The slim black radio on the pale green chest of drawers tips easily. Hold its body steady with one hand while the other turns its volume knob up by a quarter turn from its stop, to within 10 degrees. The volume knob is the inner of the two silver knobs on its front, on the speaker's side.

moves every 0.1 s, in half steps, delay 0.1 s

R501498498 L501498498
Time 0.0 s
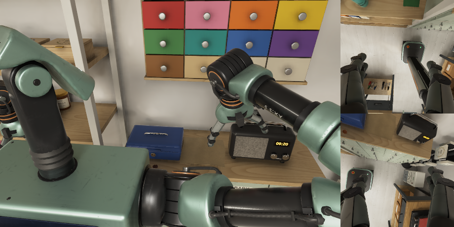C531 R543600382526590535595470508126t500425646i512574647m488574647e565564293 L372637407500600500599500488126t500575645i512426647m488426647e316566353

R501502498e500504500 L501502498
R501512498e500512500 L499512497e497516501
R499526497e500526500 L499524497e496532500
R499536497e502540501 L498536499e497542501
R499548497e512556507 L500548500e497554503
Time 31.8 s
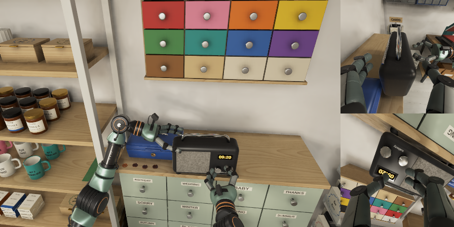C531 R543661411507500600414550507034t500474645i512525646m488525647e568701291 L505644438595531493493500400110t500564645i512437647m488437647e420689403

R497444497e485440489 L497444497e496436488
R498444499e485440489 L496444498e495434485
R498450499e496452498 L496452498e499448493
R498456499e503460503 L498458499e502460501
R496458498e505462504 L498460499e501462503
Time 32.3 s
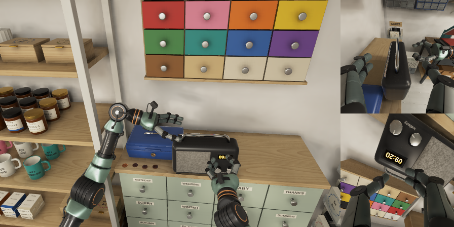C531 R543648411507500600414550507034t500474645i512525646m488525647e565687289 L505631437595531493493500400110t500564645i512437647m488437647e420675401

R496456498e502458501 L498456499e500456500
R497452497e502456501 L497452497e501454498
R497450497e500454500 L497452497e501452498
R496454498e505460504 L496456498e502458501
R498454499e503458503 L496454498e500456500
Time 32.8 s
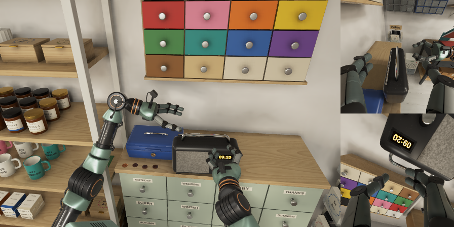C531 R543637411508500600414550507034t500474645i512525646m488525647e565676289 L505620437595531493493500400110t500564645i512437647m488437647e420664401

R496456498e505460504 L496456498e500458500
R497452497e500456500 L497454497e499454497
R497452497e502456501 L497454497e501456498
R498454499e503458503 L497454497e502458501
R496454498e501456503 L496454498e501454498
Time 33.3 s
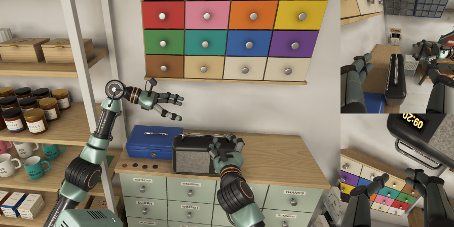C531 R543625411508500600414550507034t500474645i512525646m488525647e565664289 L505608437595530493493500400110t500564645i512437647m488437647e420652401

R496454498e502456501 L498454499e501454498
R497450497e500454500 L497452497e499452497
R496454498e503458503 L497454497e500456500
R498456499e505460504 L497456497e501460503
R496454498e501458503 L496456498e500456500
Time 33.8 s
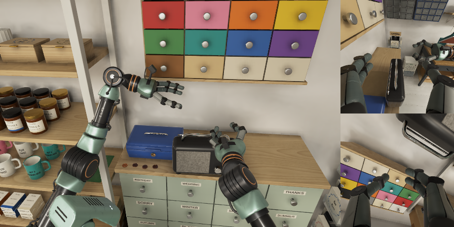C531 R543614411508500600414550507034t500474645i512525646m488525647e566653289 L505597437595530493493500400110t500564645i512437647m488437647e420641401

R497454497e502458501 L496456498e500458500
R497452497e500454500 L495452496e499452497
R496456498e503460503 L497456497e501458498
R498454499e499456502 L497454497e501454498
R496456498e505460504 L496458498e501460503
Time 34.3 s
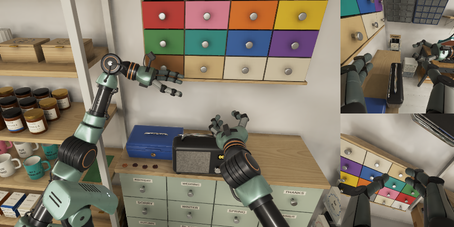C531 R543603411508500600414550507034t500474645i512525646m488525647e565641289 L505585438595531493493500400110t500564645i512437647m488437647e420629401

R497456497e505460504 L496458498e501460503
R497454497e505460504 L496456498e502458501
R496452498e500456500 L497454497e502452496
R496452498e498452499 L498452495e500450496
R497454497e503458503 L497454497e500456500
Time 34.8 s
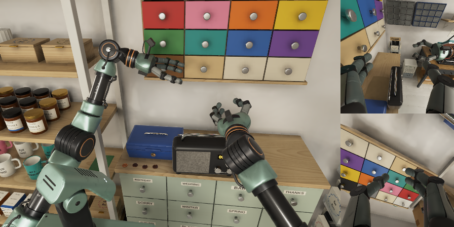C531 R543592411507500600414550507034t500474645i512525646m488525647e566633289 L505576438595531493493500400110t500564645i512437647m488437647e420621401

R497454497e503458503 L497454497e500456500
R496454498e502458501 L496456498e501456498
R496454498e501458503 L497456497e500458500
R497454497e503458503 L495456496e502458501
R496458498e505462504 L497458497e502460501
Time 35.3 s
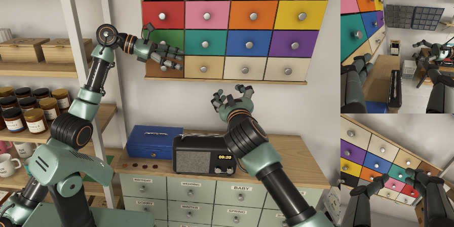C531 R543580411507500600414550507034t500474645i512525646m488525647e566619289 L505563438595531493493500400110t500564645i512437647m488437647e420607401

R496460498e511466509 L497460497e502466505
R496468498e523480518 L496468498e505482515
R496474498e518486514 L496476498e504486510
R498482499e506488507 L496484498e501486503
R497488497e500492500 L497490497e499490497
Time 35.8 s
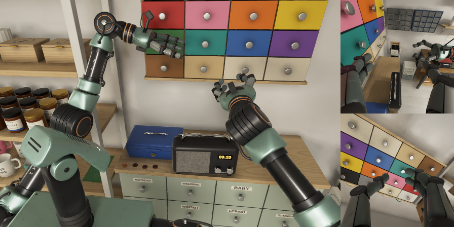C531 R543573411507500600414550506034t500474645i512525646m488525647e569613291 L505556438595531493493500400110t500564645i512437647m488437647e421602404

Re498496499
hold
hold
L497498497
hold
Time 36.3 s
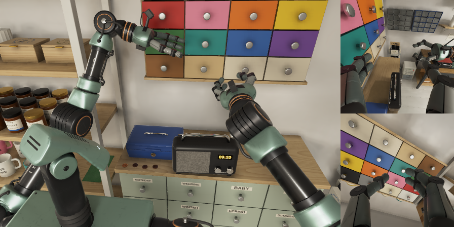C531 R543572411508500600414550507034t500474645i512525646m488525647e568613291 L505555438595530493493500400110t500564645i512437647m488437647e421601404

R497498497
R495504496e501508503 L495504496e499502497
R496510498e500512500 L497510497e499510497
R496518498e498518499 L497518497e499516497
R496524498e500526500 L497524497e499524497
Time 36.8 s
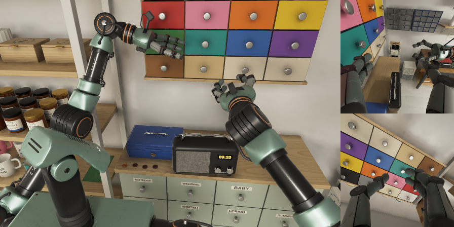C531 R543574411508500600414550507034t500474645i512525646m488525647e569614291 L505557438595531493493500400110t500564645i512437647m488437647e421602403

R497530497e500534500 L497532497e499532497
R497536497e501540503 L496538498e501538498
R497542497e508550507 L495544496e501546503
R496548498e517560516 L495548496e503556508
R498548499e520562519 L497550497e503556508
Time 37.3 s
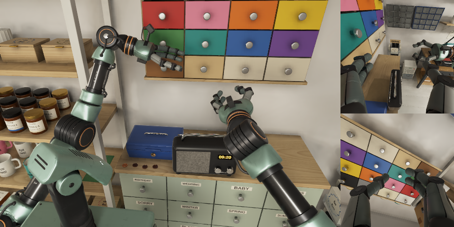C531 R543584411507500600414550507034t500474645i512525646m488525647e569624292 L505567437595531493493500400110t500564645i512437647m488437647e421612404

R498544499e508550507 L498544499e502546501
R497540497e501544503 L496540498e501540498
R496538494e501544503 L493538495e500540500
R495536496e498540499 L493538495e499538497
R498538499e498538499 L497540497e499538497
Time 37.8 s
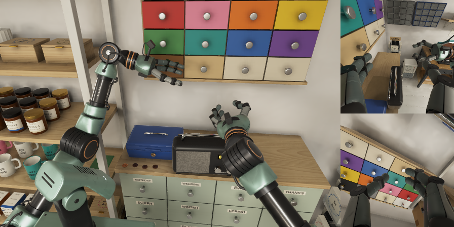C531 R543597411507500600414550507034t500474645i512525646m488525647e572639294 L505580438595530493493500400110t500564645i512437647m488437647e421627405

R498540499e501544503 L497542497e501542498
R496540498e500544500 L499542497e501540498
R497540497e503546503 L498542499e501542498
R497540497e503544503 L495540496e501540498
R496538498e498540499 L495538496e499538497
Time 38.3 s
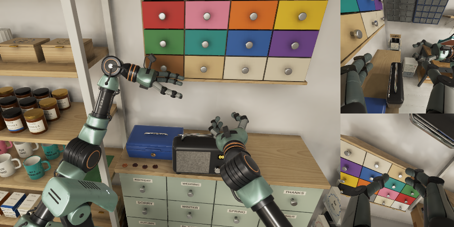C531 R543608411507500600414550507034t500474645i512525646m488525647e572651294 L505592438595531493493500400110t500564645i512437647m488437647e421638405

R496538498e495538496 L497538497e499536497
R497540497e505546504 L496542498e500542500
R497542497e506548507 L496542498e502544501
R498540499e503544503 L499542497e500542500
R496540498e500542500 L497540497e501540498
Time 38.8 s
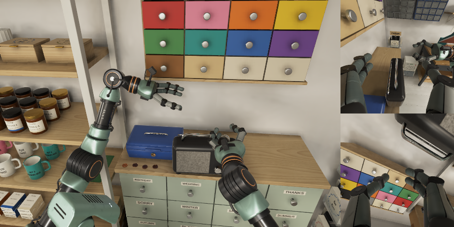C531 R543620411508500600414550507034t500474645i512525646m488525647e572662294 L505602438595530493493500400110t500564645i512437647m488437647e421649405

R497538497e500542500 L495540496e501540498
R497538497e500542500 L495538496e499538497
R496538498e498540499 L497540497e499538497
R496538498e498540499 L496540498e499538497
R496538498e498540499 L496538498e499538497
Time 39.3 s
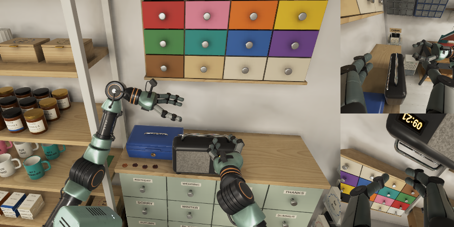C531 R543629411507500600414550507034t500474645i512525646m488525647e572670294 L505612438595531493493500400110t500564645i512437647m488437647e421658405

R496538498e498540499 L496538498e499538497
R498538499e498540499 L497538497e501538498
R499540497e505546504 L497540497e500542500
R497544497e508550507 L497544497e502546501
R496538498e500542500 L498542499e501540498
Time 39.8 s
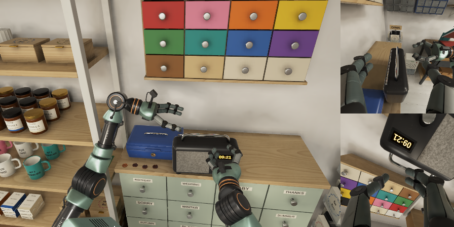C531 R543641411507500600414550507034t500474645i512525646m488525647e572684294 L505624438595530493493500400110t500564645i512437647m488437647e421671405

R498536499e500540500 L497538497e501538498
R497538497e501542503 L495538496e501540498
R497540497e500544500 L497540497e501540498
R498540499e500542500 L498542499e501540498
R498540499e503544503 L497540497e500542500
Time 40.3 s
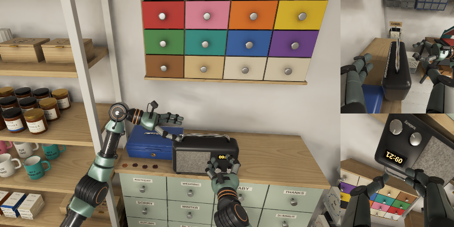C531 R543652411508500600414550507034t500474645i512525646m488525647e571694294 L505635437595531493493500400110t500564645i512437647m488437647e421682405

R496540498e503544503 L496542498e500542500
R496538498e498540499 L498540499e499538497
R497536497e497536497 L497536497e499536497
R497538497e498540499 L497538497e499538497
R498536499e497538497 L497538497e499536497
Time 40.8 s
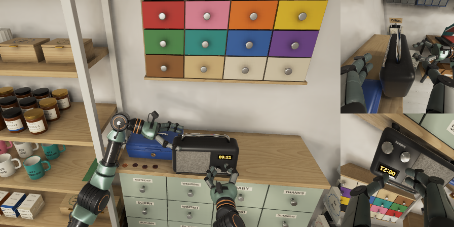C531 R543662411508500600414550507034t500474645i512525646m488525647e571703294 L505645437595531493493500400110t500564645i512437647m488437647e421690405

R498534499e490532492 L498536499e499532493
R498528499e481520484 L496528498e495520487
R497522497e486518488 L495520496e497516490
R497514497e497514497 L497512497e500514496
R496506498e503512503 L499508497e502510501
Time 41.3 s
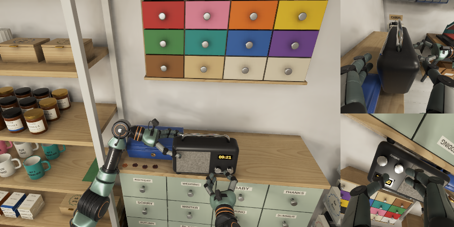C531 R543670411508500600414550507034t500474645i512525646m488525647e568710291 L505653437595530493493500400110t500564645i512437647m488437647e420698403

Re503506503
hold
hold
hold
R501500503500500485500t500499500i500501500m500502500 Lt500495500i500502500m500502500
R502502505498500467500 Lt500487500i500511500m500511500
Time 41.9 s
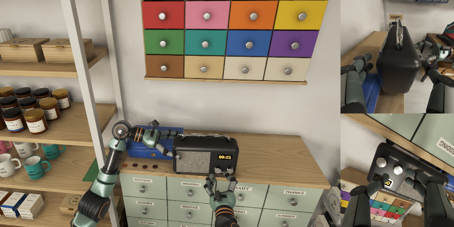C531 R543670411508500600414551507034t500474645i512525646m488525647e569711292 L505653437595530493493500400110t500564645i512437647m488437647e421699403

R503502503496500446500t500499500
R500500500494500431500 L496498498t500492500i500511500m500511500
R497498497494500420500 Lt500496500i500510500m500510500
R496498498493502417500 Lt500505501i500501500m500501500
R498498499494502415500 Lt500494501i500506500m500506500
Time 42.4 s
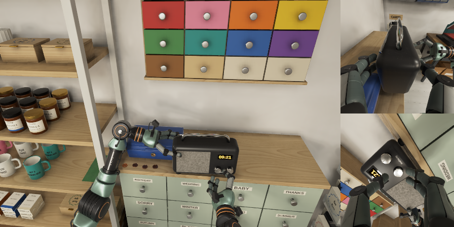C531 R543671412507500600454589503036t500473645i512526646m488527647e570712293 L505653437595531493493500400084t500552646i512451647m488451647e421699403

R496496498495500422500 Lt500479500i500516500m500516500
R496498498496498436500 Lt500463494i500528496m500528496
R499498497496500451500 Lt500466494m500527496
R499498497497500464500 Lt500465493i500529495m500529495
R498496499498500480500 Lt500467494i500528496m500528496
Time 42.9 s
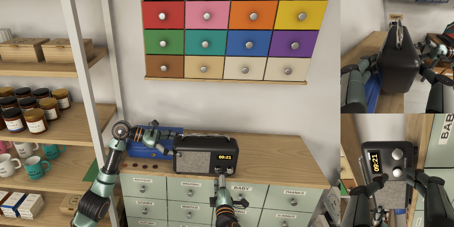C531 R543671412507500600508600500036t500473645i512526646m488527647e570712293 L505653437595531493493500400080t500550646i512454647m488454647e421699404

R496498498499500491500 Lt500469496i500525497m500525497
Lt500472497i500523497m500523497
Lt500475498i500521498m500521498
Lt500477498i500519498m500520498
R497498501 Lt500478498i500518498m500518498
R496496509
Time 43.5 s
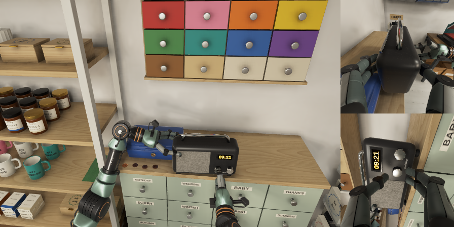C531 R543671412507500600517599499036t500473645i512526646m488527647e570711293 L505653438595530494493500400080t500551645i512454647m488454647e421699404

R496496520m500499500 Lt500479499i500517498
R496496524t500504499i500497500m500496499 Lm500517499
R497498523t500503500m500496500
R497498518t500510500i500490500m500495500 Lt500480499i500516499m500516499
R499498513t500504500i500496500m500495500
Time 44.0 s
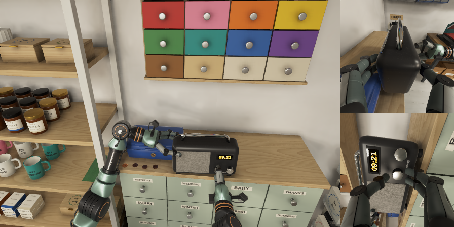C531 R543671417507500600517599499032t500475645i512524646m488524646e565704291 L505653438595530494493500400080t500551645i512454647m488454647e421699404

R500498506t500504500i500495500m500495500
Rt500499500i500497500m500495500
Rt500506498i500496499m500496499
Rt500516494i500490496m500490496
Rt500518493i500489495m500489495
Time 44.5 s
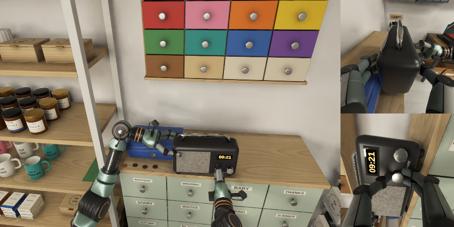C531 R543671419507500600517599499020t500480645i512516646m488518647e564702292 L505653438595531494493500400080t500551645i512454647m488454647e421699404

R496498498501500498500i500491497
R496498498500500494500t500517493i500491497m500488496
R496498498499500487500t500518492i500490496m500487495
R496498498498500478500i500489496
R496498498497500471500
